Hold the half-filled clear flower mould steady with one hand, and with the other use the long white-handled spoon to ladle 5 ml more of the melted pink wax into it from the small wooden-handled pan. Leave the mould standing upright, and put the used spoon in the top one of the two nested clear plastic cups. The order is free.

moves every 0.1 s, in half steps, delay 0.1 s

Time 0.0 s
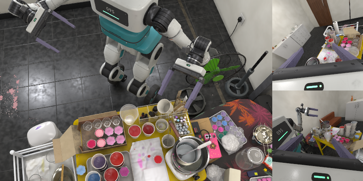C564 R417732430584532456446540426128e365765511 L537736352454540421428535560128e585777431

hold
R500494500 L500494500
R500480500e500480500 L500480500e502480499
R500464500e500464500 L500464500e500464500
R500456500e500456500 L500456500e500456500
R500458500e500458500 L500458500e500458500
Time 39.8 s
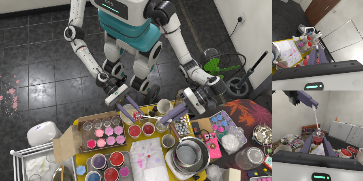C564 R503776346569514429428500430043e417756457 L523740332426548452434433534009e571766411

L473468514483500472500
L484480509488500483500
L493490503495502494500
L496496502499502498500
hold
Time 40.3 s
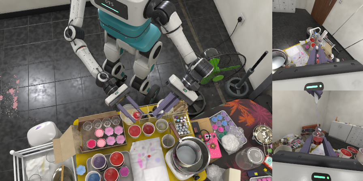C564 R503776346569514429428500430043e417756457 L519735335434555448425447540009e574761409

hold
hold
hold
L497486493501508502500
L502470484502516504500
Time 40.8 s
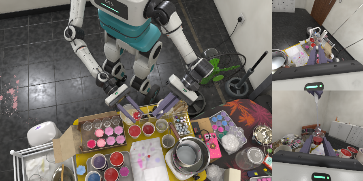C564 R503776346569514429428500431043e417756457 L518733334433554450426447542009e574760407

L541468464503506507500
L587476450504488509500
L626498444504466509500e510498509
L648524445502448505500e504522524
L651550446501438502500e500538535
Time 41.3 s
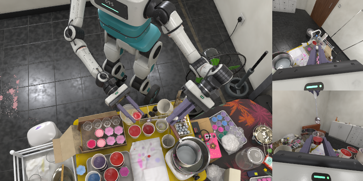C564 R503776346569514429428500430043e417756457 L540730323436551443425441530009e578756407

L647568447501436497500e496544539
L636588452501438493500
L615600459501442488500
L571606473501458488500
L526604484501478487500
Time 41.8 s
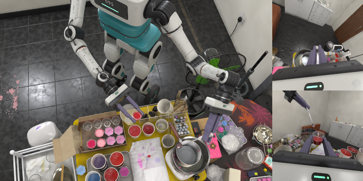C564 R503776346569514429428500430043e417756457 L575752310477554419418444486009e574768418

L499602492501490487500
L485594496501496488500e467538534
L483576497501498493500
L491560500
L520556506495500524500
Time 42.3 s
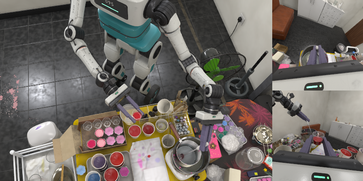C564 R503776346569514429428500430043e417756457 L574776308487556418415452480009e567777427

L549552511490500555500
L566538514482500578500e487508501
L568522515479500590500e493498479
L550516513478500589500e497490469
L529518507481498579500e498484466
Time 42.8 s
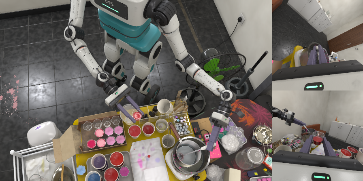C564 R503776346569514429428500431043e417756457 L588787311460526412461408491009e565778425

L517520503484498573500e503478463
L507474501490502551500e503486477
L496412502497504519500e497502499
L456388504502522499500e505496498
L403404508502546495500e521476478
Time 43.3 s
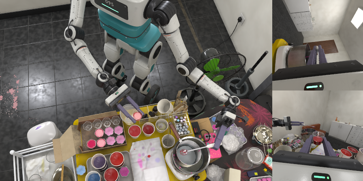C564 R503776346569514429428500430043e417756457 L587774313448497415505400501009e566775420

L371432510499562494500e520462461
L354454517499566494500e510460449
L346472523499566494500e496462447
L344484524497562493500e482466445
L361484523493554485500e482472455
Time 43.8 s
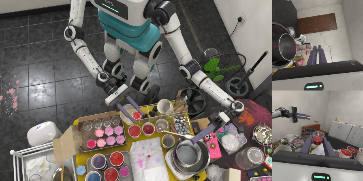C564 R503776346569514429428500431043e417756457 L552762316412500453500400500009e566765407

L382474524487544475500e498474470
L417458524474528461500e520482495
L452442524463512451500
L461436531458504444500
L455436536457500443500
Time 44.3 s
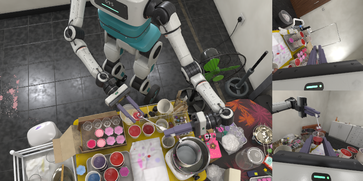C564 R503776346569514429428500430043e417756457 L528750323407526476468409525009e571761406

L453440536459500448500
L458444534462500454500e518478496
L469456525471502465500
L479472516481502478500
L490486507491502491500
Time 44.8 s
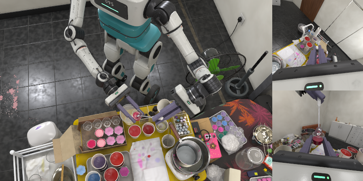C564 R503776346569514429428500430043e417756457 L516735331426554461433446551009e576756406

L496494502497500499500
L500498500
hold
hold
hold
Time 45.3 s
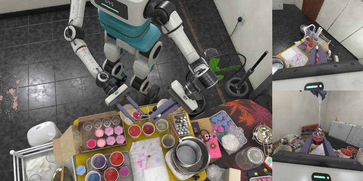C564 R503776346569514429428500430043e417756457 L516734332426554460433447552009e576755405

hold
hold
hold
hold
hold
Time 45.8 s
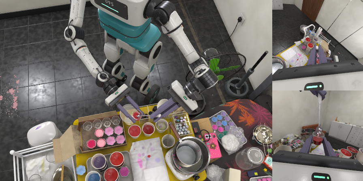C564 R503776346569514429428500430043e417756457 L516734332426554460433447552009e576755405

hold
hold
hold
hold
hold
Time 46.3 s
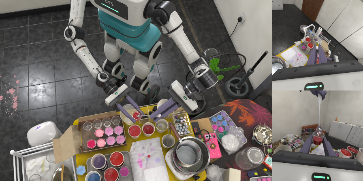C564 R503776346569514429428500430043e417756457 L516734332426554460433447552009e576755405

L500476496499508503500
L512456488499510507500
L564466471498496510500
L616490455495476513500
L644514449495460513500e501532528
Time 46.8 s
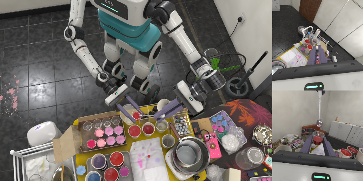C564 R503776346569514429428500430043e417756457 L526728327423549459436444552009e578752405

L652534447498450510500e499538531
L648554449501440502500e497542538
L638570451505432496500e495546544
L624580458508428494500e491546543
L603590467511432491500e485544540
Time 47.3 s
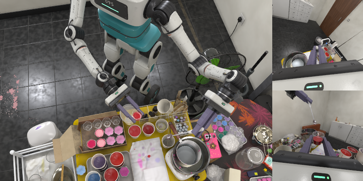C564 R503776346569514429428500430043e417756457 L565741313453546425420441513009e577764415

L565598478510450489500
L527604486508470488497
L500604491505484487500
L486596493504492489500
L483578497503496492500
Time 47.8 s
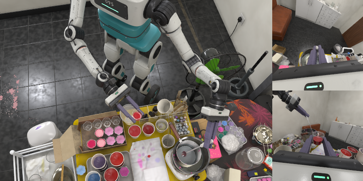C564 R503776346569514429428500430043e417756457 L575771308486556418415451481008e571774425

L491562500501498497500
L520556506495500524500e479522522
L549552511488500556500e480520518
L564538515482500578500e484510503
L568522515478500589500e494496481
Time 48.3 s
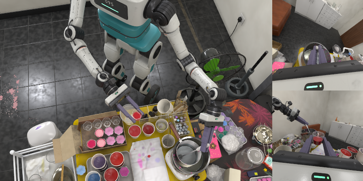C564 R503776346569514429428500431043e417756457 L583786310469541414438423485008e566779429

L551516512478500589500e497488469
L529518507481498581500e497484464
L517520503485498575500e503480462
L507474501490502551500
L496410500497506517500
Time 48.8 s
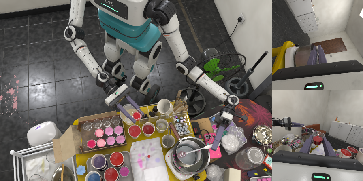C564 R503776346569514429428500430043e417756457 L591789312454498411502400501008e566775420

L455386503501524497500
L404406506502548495500e520472471
L372434507500562496500e519456450
L352456512499568494500e512448440
L345472517499568494500e497450435
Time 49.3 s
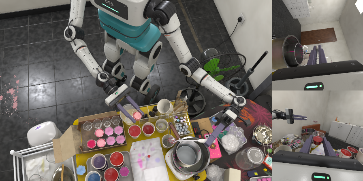C564 R503776346569514429428500430043e417756457 L565763313420499439502400500008e570767412

L345484521497564493500e483456433
L356484521492558488500e474460442
L374476521486548478500e485464456
L413460521476530465500e509480490
L453446521464512455500
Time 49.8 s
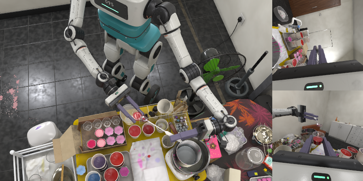C564 R503776346569514429428500430043e417756457 L529756319403513482485402513008e567758400

L467440528458504451500
L461438535455500448500
L455440537456500450500
L457442537460500454500e517488503
L467452530466500463500e512484497
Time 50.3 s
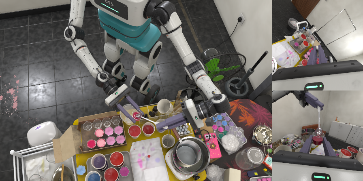C564 R503776346569514429428500430043e417756457 L518739328418548470443433548008e573757404

L479466521476502476500
L488480512487502486500
hold
L498498501
hold
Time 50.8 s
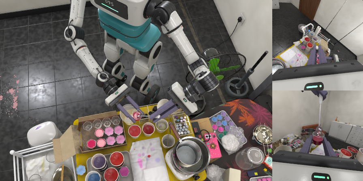C564 R503776346569514429428500430043e417756457 L515734331425555464435448555008e575754403

hold
hold
hold
hold
hold
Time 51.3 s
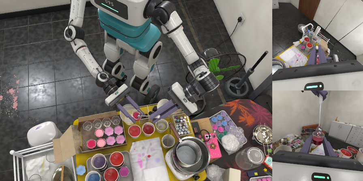C564 R503776346569514429428500430043e417756457 L515734331424555464436447555008e575754403

hold
hold
hold
hold
hold
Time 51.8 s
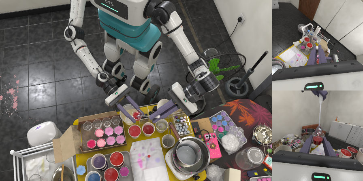C564 R503776346569514429428500430043e417756457 L515734331424555464436447555008e575754403

hold
hold
hold
hold
hold
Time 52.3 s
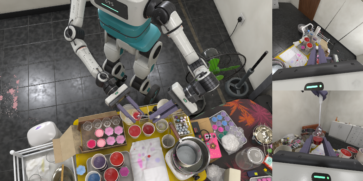C564 R503776346569514429428500430043e417756457 L515734331424555464436447555008e575754403

hold
hold
hold
hold
hold
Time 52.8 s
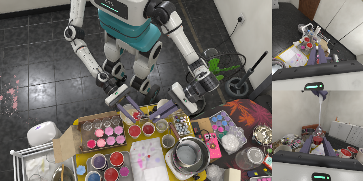C564 R503776346569514429428500430043e417756457 L515734331424555464436447555008e575754403

hold
hold
hold
hold
hold
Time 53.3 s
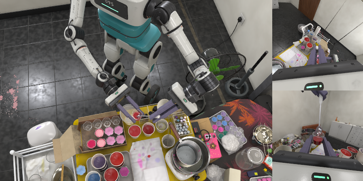C564 R503776346569514429428500430043e417756457 L515734331424555464436447555008e575754403

hold
hold
hold
hold
hold
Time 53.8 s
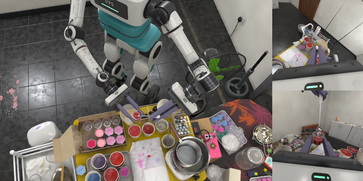C564 R503776346569514429428500430043e417756457 L515734331424555464436447555008e575754403

hold
hold
hold
hold
hold
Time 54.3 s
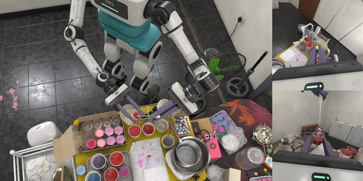C564 R503776346569514429428500430043e417756457 L515734331424555464436447555008e575754403

hold
hold
hold
hold
hold
